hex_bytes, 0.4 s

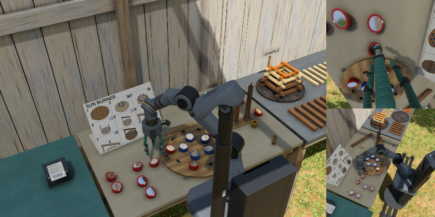R -105 1326 1332, 1 100 -1, -91 1 42, 67. Base. Camera 1409, -3 62 79, 100 4 0

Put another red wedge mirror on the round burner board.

B36A7586980480460A7AC800800800
